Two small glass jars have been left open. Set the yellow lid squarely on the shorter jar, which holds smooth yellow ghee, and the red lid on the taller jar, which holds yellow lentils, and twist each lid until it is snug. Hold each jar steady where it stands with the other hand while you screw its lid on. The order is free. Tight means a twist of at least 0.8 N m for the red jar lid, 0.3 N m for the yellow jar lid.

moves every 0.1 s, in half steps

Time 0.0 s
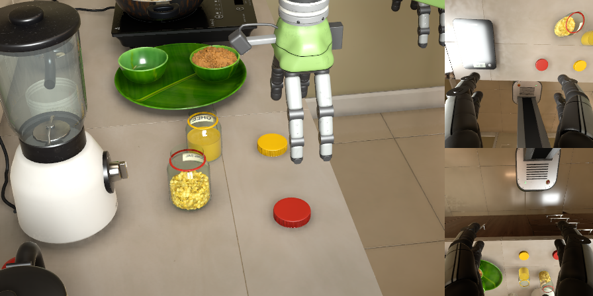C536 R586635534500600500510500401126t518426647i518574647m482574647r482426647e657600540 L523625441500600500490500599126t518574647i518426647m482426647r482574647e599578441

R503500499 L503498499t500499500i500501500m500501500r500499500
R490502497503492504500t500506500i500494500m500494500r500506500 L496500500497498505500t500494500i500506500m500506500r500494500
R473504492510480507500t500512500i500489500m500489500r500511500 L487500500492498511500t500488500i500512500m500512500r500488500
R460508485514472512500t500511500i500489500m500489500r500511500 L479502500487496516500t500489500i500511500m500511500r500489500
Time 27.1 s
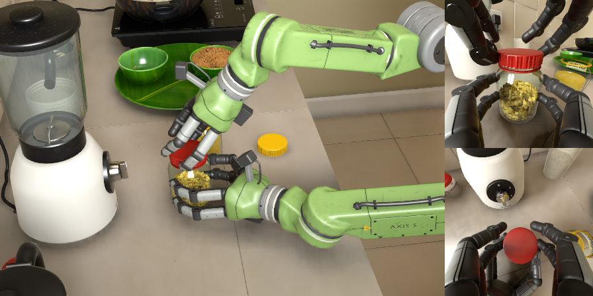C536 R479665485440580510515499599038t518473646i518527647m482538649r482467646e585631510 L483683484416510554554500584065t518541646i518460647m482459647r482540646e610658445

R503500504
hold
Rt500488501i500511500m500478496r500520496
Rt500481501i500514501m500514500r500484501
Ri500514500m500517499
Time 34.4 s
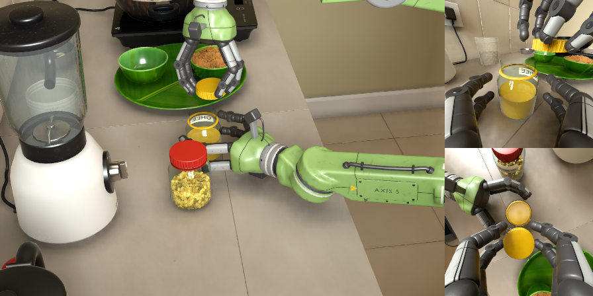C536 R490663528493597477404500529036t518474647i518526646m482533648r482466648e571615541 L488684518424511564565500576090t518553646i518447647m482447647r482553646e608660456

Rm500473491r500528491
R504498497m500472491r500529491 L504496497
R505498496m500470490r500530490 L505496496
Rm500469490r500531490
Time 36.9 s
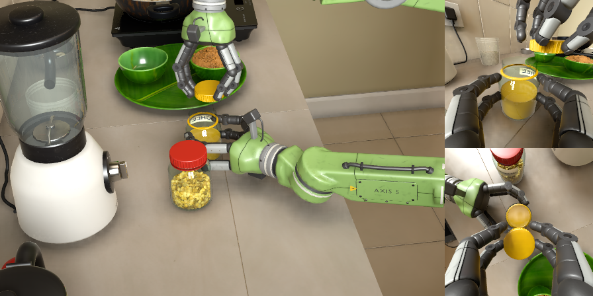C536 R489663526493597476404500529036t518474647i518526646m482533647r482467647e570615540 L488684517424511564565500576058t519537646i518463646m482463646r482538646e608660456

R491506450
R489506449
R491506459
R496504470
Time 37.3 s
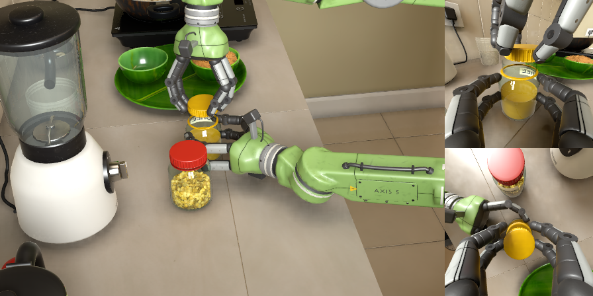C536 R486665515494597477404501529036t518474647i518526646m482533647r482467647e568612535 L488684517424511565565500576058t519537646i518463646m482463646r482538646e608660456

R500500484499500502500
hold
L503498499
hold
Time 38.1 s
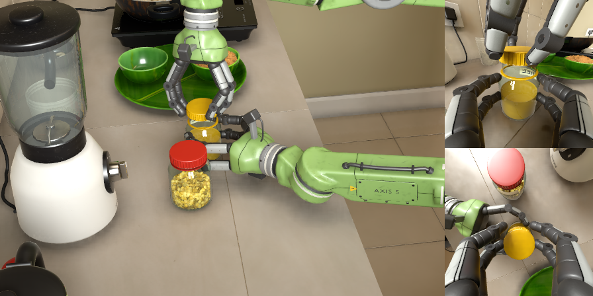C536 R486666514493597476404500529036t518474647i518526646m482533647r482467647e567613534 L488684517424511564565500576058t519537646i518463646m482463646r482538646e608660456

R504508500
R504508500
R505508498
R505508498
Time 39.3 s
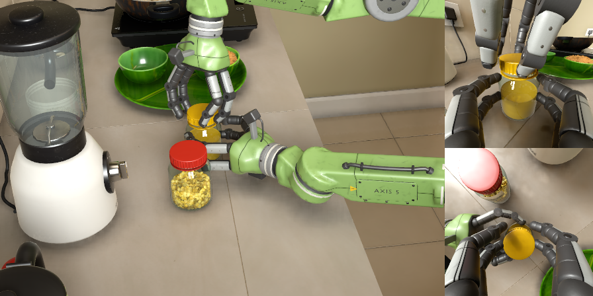C536 R485669515486597480417500556036t518474647i518526646m482533647r482467647e570618533 L488684517424511565565500576058t519537646i518463646m482463646r482538646e608660456

R498504504500570500500
R500504504500572500500
R500504504500572500500e508514489 Le497498501
R500504504500572500500
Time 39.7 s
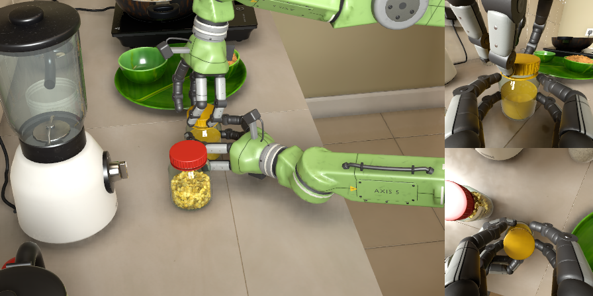C536 R483669516477597491462500592036t518474647i518526646m482533647r482467647e573621531 L488684517424511565565500576058t519537646i518463646m482463646r482538646e608660456

R502504505500572500500
R503504506500572500500r500542483 Lt499472492i501543484m501544484r501456484
R503504506500572500500 Li501543484m501544484r501456484
R504504505500570500500 Li501543484m501544484r501456484
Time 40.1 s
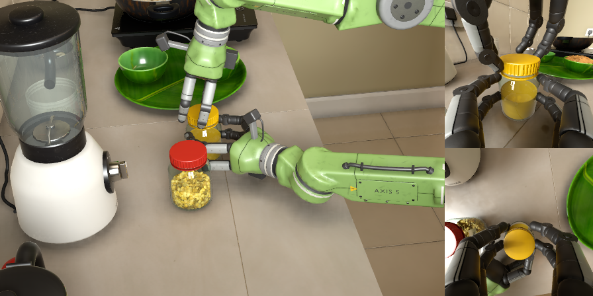C536 R483669518476597503513500599036t518474647i518526646m482533647r482467647e574620528 L488684517424511565565500576058t519537646i518463646m482463646r482538646e608660456

R504504505500568500500e490492485 Li501543484m501544484r501456484e497498501
R505504503500554500500e488502489 Li501543484m501544483r501456483e497496501
R504504502500536500500 Li501543484m501544483r501456483
R504504500500524500500 Li501543484m501544483r501456484
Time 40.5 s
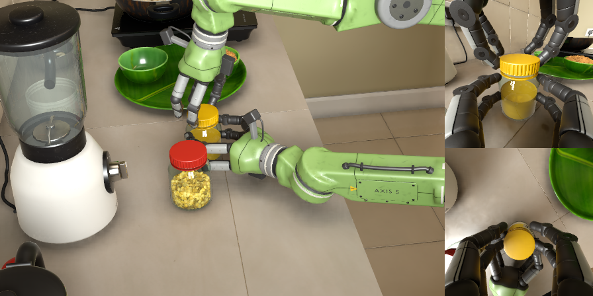C536 R483669520478597511546500589036t518474647i518526646m482533647r482467647e573618526 L488684517424511565565500576058t519537646i518463646m482463646r482537646e608659456

R504504500500516500500 Li501543484m501544483r501456484
Li501543484m501544483r501456484
Li501543484m501544483r501456484
Li501543484m501544483r501456484
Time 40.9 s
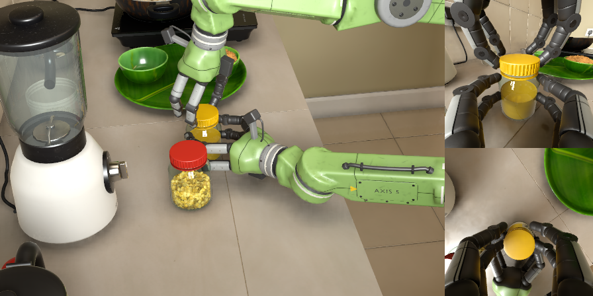C536 R484669520479597512550500587036t518474647i518526646m482533647r482467647e573617526 L488684517424511565565500576058t519537646i518463646m482463646r482537646e608659456

Li501543484m501544483r501456484
Rt500488500i500510500m500480495r500519495 Li501543484m501544483r501456484
Rt500485500i500513501m500513500r500486500 Li501543484m501544483r501456484
Ri500513500m500514500r500485500 Li501543484m501544483r501456484
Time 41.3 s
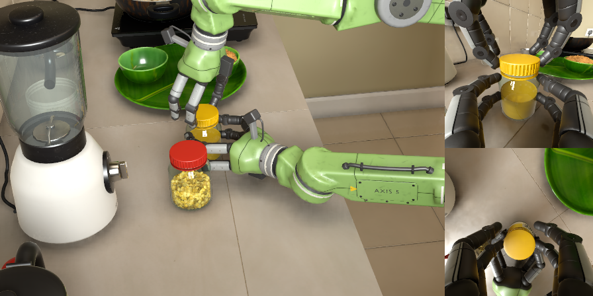C536 R484669520479597512550500587057t518462647i518535647m482537647r482463647e573617526 L488684517424511565565500576058t519537646i518463646m482463646r482537646e608659456

Rm500516500r500483500 Li501543484m501544483r501456484
Rm500506500r500493500 Li501543484m501544483r501456484
Rm500497499r500503499 Li501543484m501544483r501456484
Rm500493499r500506499 Li501543484m501544483r501456484
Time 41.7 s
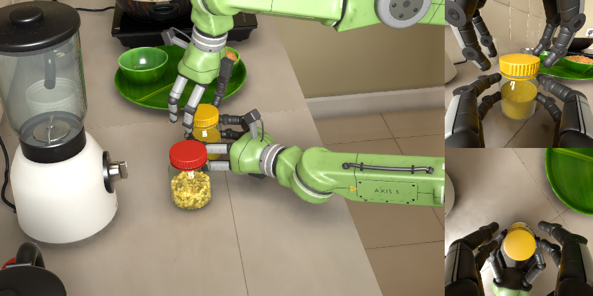C536 R484670520479597512550500587065t518459647i518541646m482545647r482455647e573618526 L488684517424511565565500576058t519537646i518463646m482463646r482537646e608659456

Rr500506499 Li501543484m501544483r501456484
Rr500503500 Li501543484m501544483r501456484
Li501543484m501544483r501456484
Li501543484m501544483r501456484
Li501543484m501544483r501456484
Li501543484m501544483r501456484
Li501543484m501544483r501456484
Li501543484m501544483r501456484
R504498497500486500500 Li501543484m501544483r501456484
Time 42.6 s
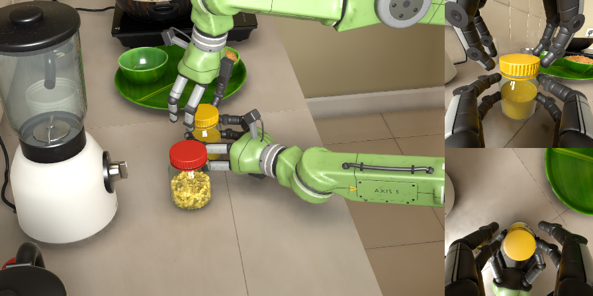C536 R484670520479597512550500587066t518459647i518541646m482541646r482459647e573618526 L488684517424511565565500576058t519537646i518463646m482463646r482537646e608659456

R502498496500462500500 Li501543484m501544483r501456484
R501498494500440500500 Li501543484m501544483r501456484
R502496492500426500500 Li501543484m501544483r501456484
R503496490500416500500 Li501543484m501544483r501456484
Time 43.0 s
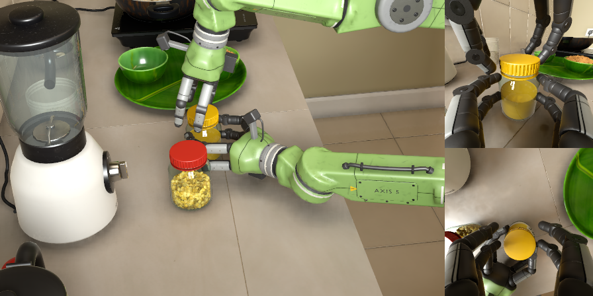C536 R483669518476597505520500598066t518459647i518541646m482541646r482459647e574621528 L488684517424511565565500576058t519537646i518463646m482463646r482537646e608659456

R503496490499410502500 Li501543484m501544483r501456484
R506498489499406502500 Li502543484m501544483r501456484
R507498490500406500500 Li502543484m501544483r501456484
R508498493500408500500 Li502543484m502544483r502456484
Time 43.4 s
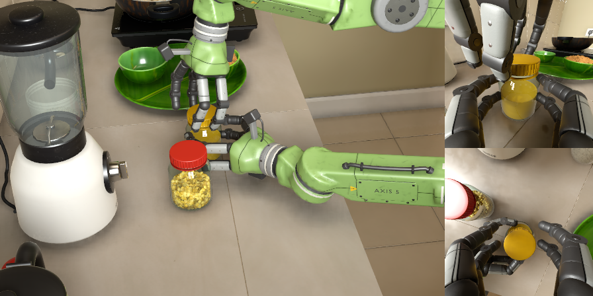C536 R484669515479597487447500585066t518459647i518541646m482541646r482459647e573622531 L488684517424511565565500576058t519537646i518463646m482463646r482537646e608659456

R510498494500412500500 Li502543484m502544483r502456484
R510498494498420499500 Li502543484m502544483r502456484
R510498494498430499500 Li502543484m502544483r502456484
R511498497500450500500 Li502543484m502544483r502456484
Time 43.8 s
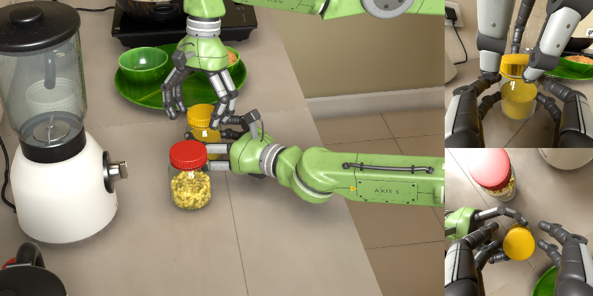C536 R485669514491597477408501540066t518459647i518541646m482541646r482459647e568616533 L488684517424511565565500576058t519537646i518463646m482463646r482537646e608659456

R507498499499476502500 Li502543484m502544483r502456484
Li502543484m502544483r502456484
R505498498500500500500 Li502543484m502544483r502456484
Li502543484m502544483r502456484
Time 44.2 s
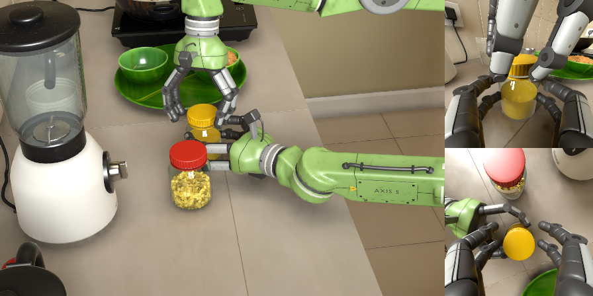C536 R486669514493597476404500529066t518459647i518541646m482541646r482459647e568615534 L488684517424511565565500576058t519537646i518463646m482463646r482537646e608659456

Rt500506500i500494500m500494500r500506500 Li502543484m502544483r502456484
R503500499500502500500t500511500i500489500m500489500r500511500 Li502543484m502544483r502456484
Rt500512500i500488500m500488500r500512500 Li502543484m502544483r502456484
R504498500500504500500t500503500i500496500m500496500r500504500 Li502543484m502544483r502456484
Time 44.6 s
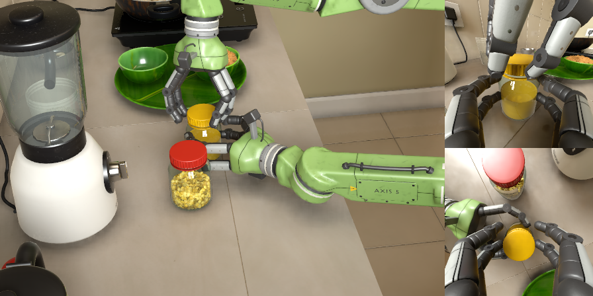C536 R486669514493597476405500530047t518469647i518532646m482534647r482465647e567615534 L488684517424511565565500576058t519537646i518463646m482463646r482537646e608659456

R504498500t500508497i500486496m500484496r500517496 Li502543484m502544483r502456484
Rt500518494i500473491m500469490r500532490 Li502543484m502544483r502456484
R504498500500502500500t500525490i500464484m500458482r500542482 Li502543484m502544483r502456484
Rt500517493i500476489m500459483r500541483 Li502543484m502544483r502456484
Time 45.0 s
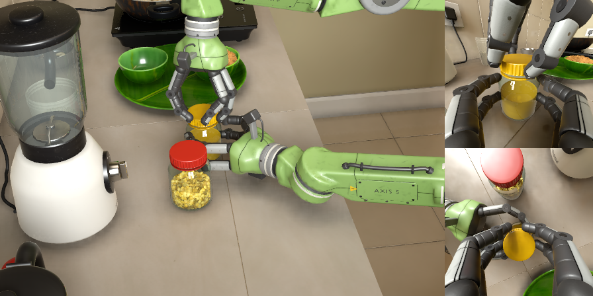C536 R486669514493597476405501532003t518487641i518506638m482533646r482467646e568615534 L488684517424511565565500576058t519537646i518463646m482463646r482537646e608659456

R504498500500506500500t500487506i500520508m500493500r500507500 Li502543484m502544483r502456484
R503496499502508501500i500525511m500491501r500508501 Li502543484m502544483r502456484
R503498499502510501500t500486506m500490501r500510501 Li502543484m502544483r502456484
R504500500500512500500m500488499r500512499 Li502543484m502544483r502456484
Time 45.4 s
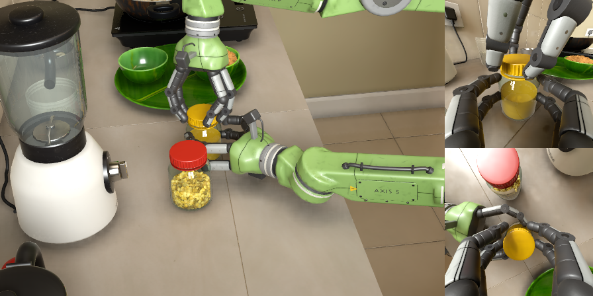C536 R485669514491597477407500536029t518476646i518521645m482534648r482466648e568616533 L488684517424511565565500576058t519537646i518463646m482463646r482537646e608659456

R504500500500512500500m500487498r500514498 Li502543484m502544483r502456484
R503500499500510500500m500485497r500515497 Li502543484m502544483r502456484
R502502501500522500500m500483497r500517497 Li502543484m502544483r502456484
R501500503500544500500m500482496r500518496 Li502543484m502544483r502456483
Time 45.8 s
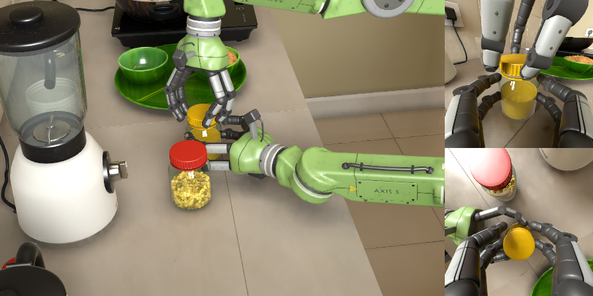C536 R485669514489597478412500547036t518474647i518526646m482534648r482466648e569617533 L488684517424511565565500576058t519537646i518463646m482463646r482537646e608659456

R499500502500550500500m500481496r500519496 Li502543484m502544483r502456483
R499500502500538500500m500479495r500520495 Li502543484m502544483r502456484
R502500501500528500500m500478495r500521495 Li502543484m502544483r502456484
R502500501500524500500m500477494r500523494 Li502543484m502544483r502456484
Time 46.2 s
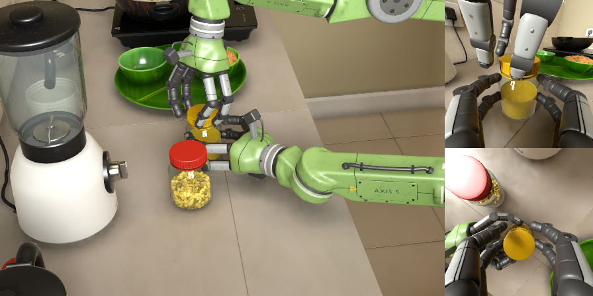C536 R484669515483597482429500571036t518474647i518526646m482534648r482467648e572619532 L488684517424511565565500576058t519537646i518463646m482463646r482537646e608659456

R502500501500524500500m500476494r500524494 Li502543484m502544483r502456483
R502500501500524500500m500474493r500525493 Li502543484m502544483r502456483
R502500501500530500500m500473492r500526492 Li502543484m502544483r502456484
R501500503500542500500m500472492r500527492 Li502543484m502544483r502456484
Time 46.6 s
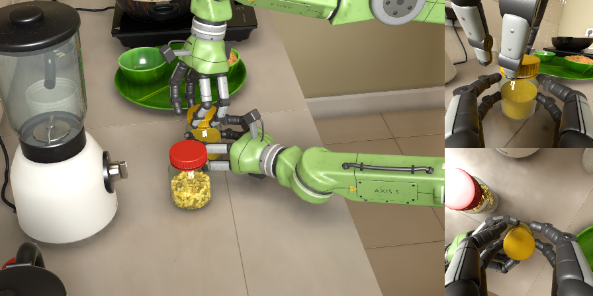C536 R484669515480597486444500583036t518474647i518526646m482534648r482467648e573620532 L488684517424511565565500576058t519537646i518463646m482463646r482537646e608659456

R503500504500548500500m500471491r500528491 Li502543484m502544483r502456484
R503500504500542500500m500470490r500529491 Li502543484m502544483r502456483
R503500504500538500500m500468490r500530490 Li502543484m502544483r502456483
R503500504500536500500m500467489r500531490 Li502543484m502544483r502456483
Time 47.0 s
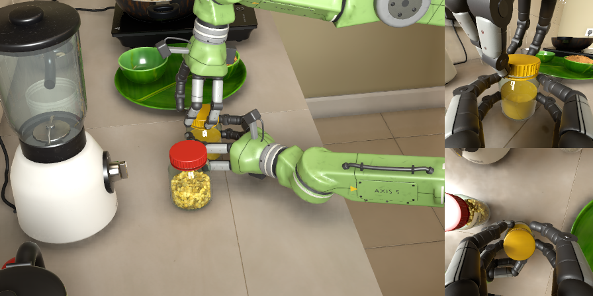C536 R483669517477597493473500596036t518474647i518526646m482534648r482467647e574620530 L488684517425510565565500576058t518537646i518463646m482463646r482537646e608659456

R503500504500536500500m500466488r500532489 Li502543484m502544483r502456484
R504500502500536500500m500465488r500533489 Li502543484m502544483r502456484
R504500502500530500500m500464487r500534488 Li502543484m502544483r502456484
R504500502500522500500m500462487r500535488 Li502543484m502544483r502456484
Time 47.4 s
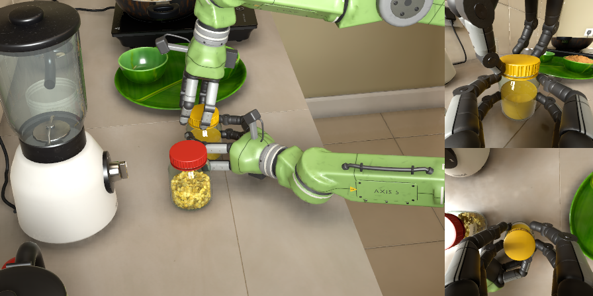C536 R483669518476597498495500600036t518474647i518526646m482534647r482467647e575619529 L488684517425510565566500576058t518537646i518463646m482463646r482537646e608659456

R504500500500516500500m500461486r500536487 Li502543484m502544483r502457484
R503498499500494500500m500460485r500537486 L503498499500500500500i502543484m502544483r502457484
Rm500459484 Li502543484m502544483r502456484
R503498499m500459484r500538485 Li502543484m502544483r502456484
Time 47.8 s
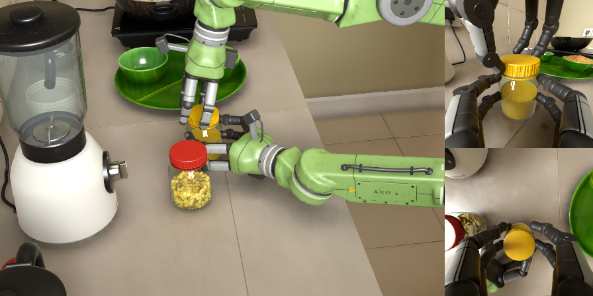C536 R483669518476597499497500600036t518474647i518526646m482533647r482467647e574618529 L488684517426511566566500575058t518537646i518463646m482463646r482537646e608659455

Rm500458483r500539484 Li502543484m502544483r502456484
Rm500457483r500540484 Li502543484m502544483r502456484
R503498499500506500500r500541484 Li502543484m502544483r502456484
R504498502500516500500r500541483e496508495 Li502543484m502544483r502457484
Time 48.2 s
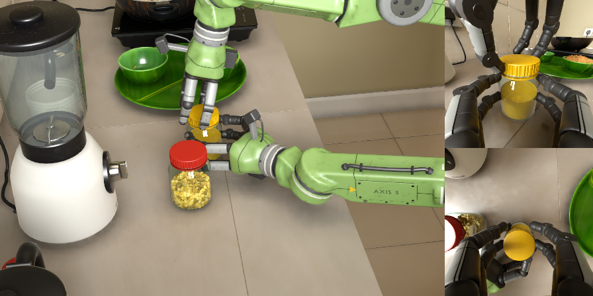C536 R483669518476597499498500600036t518474647i518526646m482533647r482467647e574618529 L488684517425511566566500575058t518537646i518463646m482463646r482537646e608659456

R504498502500524500500r500542483 Li502543484m502544483r502457484
R504498502500526500500 Li502543484m502544483r502457484
R504498502499522502500 Li502543484m502544483r502457484
Li502543484m502544483r502457484
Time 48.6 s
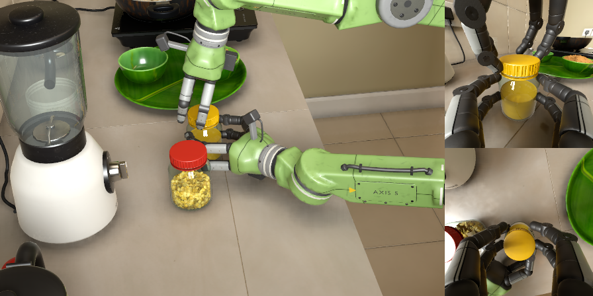C536 R483669518476597503513501599036t518474647i518526646m482533647r482467647e574619528 L488684517426511566567500574058t518537646i518463646m482463646r482537646e608659455

Li502543484m502544483r502457484
Li502543484m502544483r502457484
Li502543484m502544483r502457484
R503498499500504500500 Li502543484m502544483r502457484
Li502543484m502544483r502457484
Li502543484m502544483r502457484
R503498499500508500500 Li502543484m502544483r502457484
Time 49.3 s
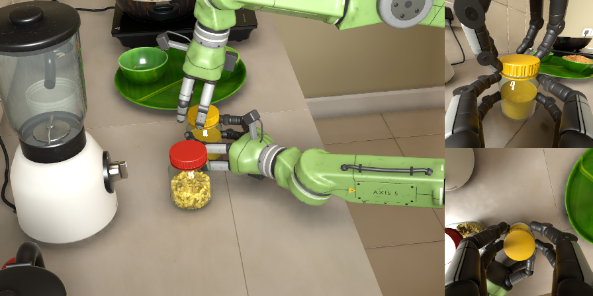C536 R483669518476597503514501599036t518474647i518526646m482534647r482467647e574619528 L488684517426511567567500574058t518537646i518463646m482463646r482537646e608659455

R504498500500514500500 Li502543484m502544483r502457484
R504498500500520500500e496502495 Li502543484m502544483r502457484e499498502
R504498502500522500500 Li502543484m502544483r502457484
R504498502500518500500 Li502543484m502543483r502457484
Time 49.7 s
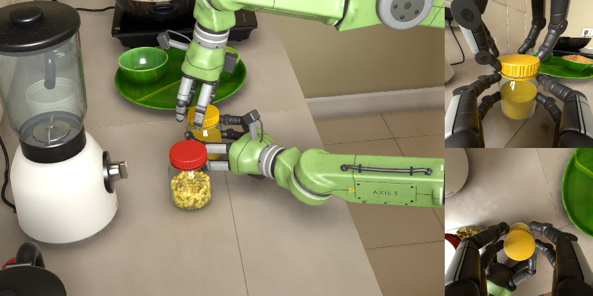C536 R483669519477597505524500597036t518474647i518526646m482534648r482467647e574619527 L488684517426511567567500574058t518537646i518462647m482462647r482537646e607659455

Li502544484m502543484r502458485
R504498500500508500500 Li502544484m502543484r502458485
Li502544484m502543484r502458485
Li502544484m502544483r502458485
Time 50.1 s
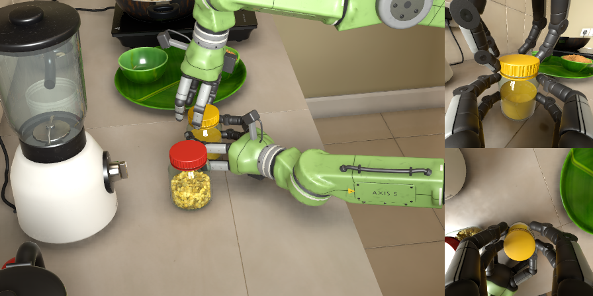C536 R483669519477597506526500596036t518474647i518526646m482534648r482467647e574619527 L489683517427510567568500573058t518536646i518462647m482462647r482537646e607659455

Li502544484m502544483r502458485
Lt500473493i502544484m502544483r502458485
Li502544484m502543483r502458485
Li502544484m502543483r502458485
Li502543484m502544483r502458485
Li502543484m502544483r502458485
Li502543484m502544483r502458485
Li502543484m502543483r502458485
Li502543484m502543483r502458485
Rt500488500i500510500m500480495r500519495 Li502543484m502544483r502458485
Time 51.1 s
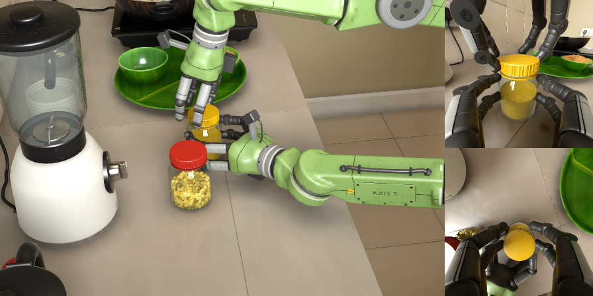C536 R483669519477597506526500596036t518474647i518526646m482534648r482467647e574619527 L489684517427510567568500573058t519536646i518462647m482462647r482537646e607659455

Rt500483500i500513501m500514500r500486500 Li502543484m502544483r502458485
Ri500513500m500516500r500484500 Li502543484m502544483r502458485
Ri500509500m500517500r500483500 Lt499473493i502543484m502544483r502458485
Rm500507500r500493500 Li502543484m502543483r502458485
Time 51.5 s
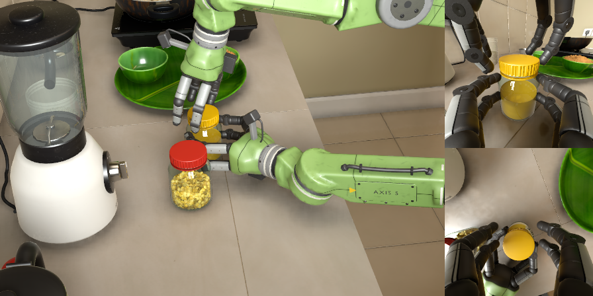C536 R483669519477597506529500596066t518458647i518540647m482547648r482453648e574619527 L488684517426510566566500575058t519536646i518462647m482462647r482537646e608659455

Rm500497499r500502499 Li502543484m502543483r502458485
Rm500494499r500506499 Li502543484m502544483r502458485
Ri500501500 Li502544484m502544483r502458485
Rm500497500r500503500 Li502544484m502544483r502458485
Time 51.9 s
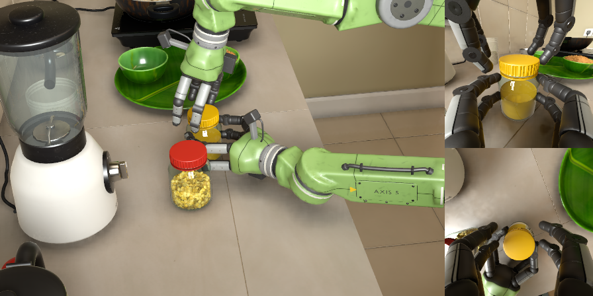C536 R483669519477597507529500596069t518457647i518542647m482544647r482456647e574619527 L488684517425510566566500575058t518537646i518462647m482462647r482537646e608659456

Li502544484m502543483r502458485
Rm500499500 Li502544484m502543483r502458485
Li502544484m502544483r502458485
Li502544484m502544483r502458485
Lt500479496i502534490m502534490r502467491
R504494500 Lt500493499i501512498m501512498r501488498
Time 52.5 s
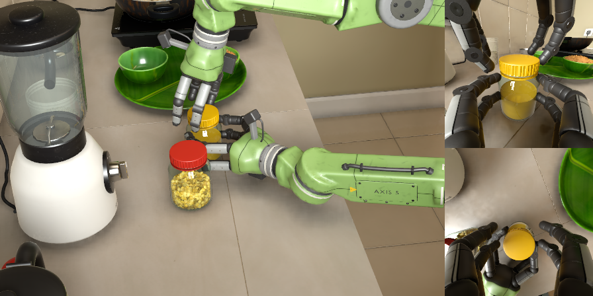C536 R483669519477597507529500596069t518457647i518542647m482543647r482457647e574619527 L488684517425510565566500575059t518537646i518462647m482462647r482537646e608659456

R504488500 L503498499500502500500t500501500i500499500m500499500r500500501
R504482500 Lt500501500i500499500m500499500r500501500
R506478501 L501498498500502500500t500501500i500499500m500499500r500501500
R508474502e497494501 Lt500502500i500499500m500498500r500501500e493496501
